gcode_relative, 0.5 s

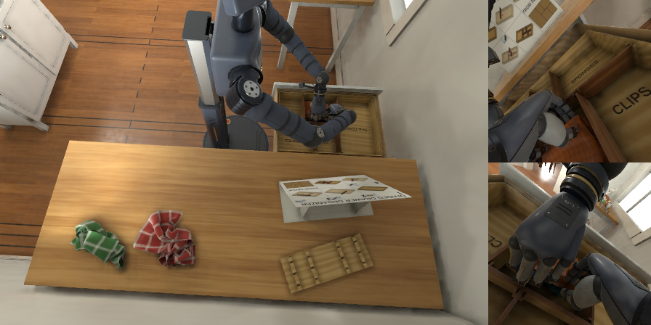R 548 0 51, -5 2 -100, -1 100 2, 13, tips 15 33 124, 21 59 126, 4 62 125, -13 62 122, -29 65 110. L 457 0 49, 7 -2 -100, -1 100 -2, 16, tips 15 -32 124, 21 -64 126, 4 -63 127, -13 -60 122, -28 -62 110. Base. Camera 92 -681 1202, -1 30 -95, 100 7 1

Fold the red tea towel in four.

T1 G91 G1 X-0.7 Y4.3 Z21.2 A0.0 B0.0 C0.0 S22.2
T1 M100 (index) 0.0 -1.5 -0.6
T1 M100 (middle) 0.0 -1.2 0.2
T1 M100 (ring) 0.6 3.7 -0.7
T1 M100 (little) 0.7 0.7 -0.8
T2 G91 G1 X-0.4 Y4.4 Z20.3 A0.0 B0.0 C0.0 S23.1
T2 M100 (index) 0.3 1.3 0.2
T2 M100 (middle) 0.0 1.2 0.0
T2 M100 (ring) -0.8 -4.1 -0.7
